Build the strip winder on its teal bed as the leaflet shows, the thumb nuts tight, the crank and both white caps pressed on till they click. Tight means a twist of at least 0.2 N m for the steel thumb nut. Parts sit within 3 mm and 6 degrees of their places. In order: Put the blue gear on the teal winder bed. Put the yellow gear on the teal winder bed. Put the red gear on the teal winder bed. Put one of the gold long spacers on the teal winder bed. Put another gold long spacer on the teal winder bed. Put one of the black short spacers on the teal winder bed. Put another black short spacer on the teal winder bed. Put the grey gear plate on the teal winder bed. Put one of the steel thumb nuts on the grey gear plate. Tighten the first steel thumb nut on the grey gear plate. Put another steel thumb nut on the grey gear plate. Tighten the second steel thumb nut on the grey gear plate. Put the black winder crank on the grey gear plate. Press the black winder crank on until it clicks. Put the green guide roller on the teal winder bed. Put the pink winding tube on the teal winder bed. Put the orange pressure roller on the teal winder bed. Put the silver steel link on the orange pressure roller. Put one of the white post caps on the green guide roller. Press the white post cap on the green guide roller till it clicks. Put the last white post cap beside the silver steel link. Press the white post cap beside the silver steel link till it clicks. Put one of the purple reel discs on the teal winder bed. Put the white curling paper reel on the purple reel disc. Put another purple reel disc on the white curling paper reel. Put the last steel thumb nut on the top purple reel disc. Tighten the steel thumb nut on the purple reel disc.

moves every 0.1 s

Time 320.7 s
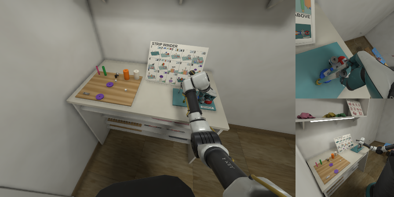C546 R591638380500600501597500524009t510530624i516563625m507545563r490543556l478542551e555611296 E492543

hold
Rt516538482i506467484
hold
R499498499499507500500
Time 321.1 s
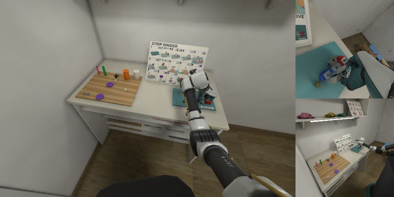C546 R591638379500600501598500520009t510530624i516563625m507545563r490543556l478542551e554611296 E492543

R499499499499521500500
R499499499500532500500t517538481
R499498499500537500500
R498498498500531500500
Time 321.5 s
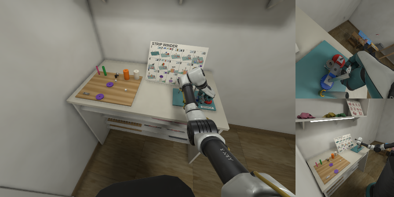C546 R591638380500600500599500489009t509530624i517563625m507545563r490543556l478542551e551601305 E492543

R498498499500517500500t520538481i505467483
hold
Rt508535484i506466483
R502497505
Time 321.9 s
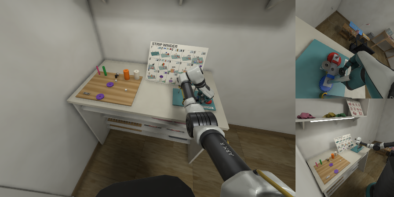C546 R591638379500600499595500468005t513534623i515562625m507545563r490543556l478542551e550597309 E492543

hold
Rt511531485i507467482
Rt510508497i503484493
Rt499482507i499505501
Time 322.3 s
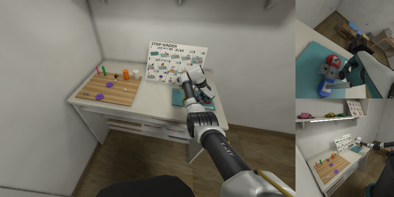C546 R592638378500600499594499467000t510555614i517554623m507545563r490543556l478542551e550596309 E492543

Rt499478508i499509502
Rt499476508i498510502
Rt502468509i499511501m500500502r500499502l500499501
Rt504462510i499506501m500497504r500500504
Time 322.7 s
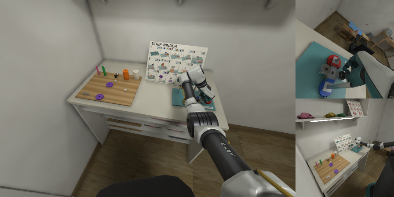C546 R592638378501600499594499467000t507553614i515565625m507545563r490542556l478541551e550596309 E492543

Rt506457510i500504500m500499507r500499504l501498505
Rt509454509m500499507r500498507l501499504
Rt512451508i500501500m499500506
Rt519465502m499500504r500499504l500500502
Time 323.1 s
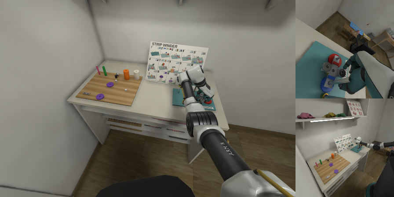C546 R590638379500600500595500468031t513510624i515569625m507543571r490540564l479540556e550596309 E492543

R501492501t508497501r500500502
R500477501t506509501m500501502l500500502
R500462502t502516501
R499456501t500515500l501500502
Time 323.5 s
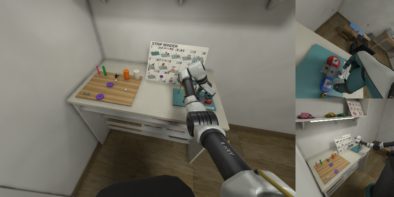C546 R591630380500600501595501468032t522510625i515570625m506543574r490540566l478540558e550595309 E492543

R499456498t494513499
R499456498500499500500t494510499
R494458500500494500500t495506499
R484462505499486500500t498502500
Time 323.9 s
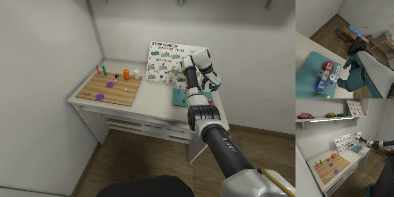C546 R590613380500600501596500471019t516523624i515570625m506544574r490540566l479539559e550590312 E492543

R473472509498477500500
R466486511498470500500
R462498513498466500500
R462502513498466499500
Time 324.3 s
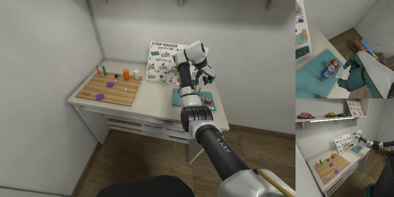C546 R577607385500600497599500511019t515523625i515570625m506544574r490540566l479539559e543592311 E492543

R462502513498466499500
R461502513498465499500
R461502513498465499500
R461502513499465499500
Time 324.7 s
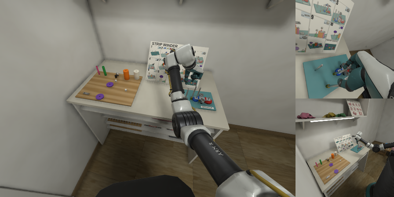C546 R562608391504600494582500557019t515523625i515570625m506544574r490540566l479539559e536597308 E492543

R460502513499465499500
R461502512499465499500
R461502512499465498500
R461502513500465498500
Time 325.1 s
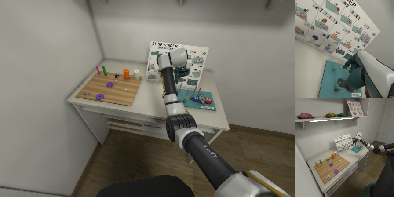C546 R546610396509600495544500590019t515523625i515570625m506544574r490540566l479539559e530598306 E492543

R460502513500465498500
R462501512500466498500
R465507511500468499500
R471521508500474499500
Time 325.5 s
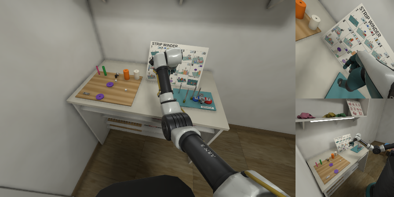C546 R530612402513599500495500600019t515523625i515570625m506544574r490540566l479539559e526596306 E492543

R481526505501483499500
R491516501501492500500
R497503499
hold
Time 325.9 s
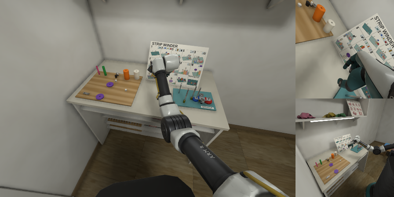C546 R525619404513599503480500598019t515523625i515570625m506544574r490540566l479539559e526598305 E492543

R499498499500500500500
hold
R500498499
hold
hold
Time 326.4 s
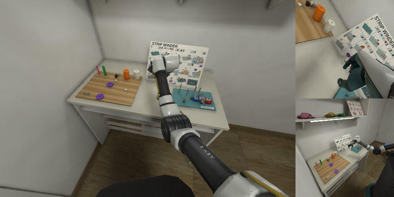C546 R526619404513599503480500598019t515523625i515570625m506544574r490540566l479539559e526598305 E492543

B503503501
B509507503
B517513506
B524519510
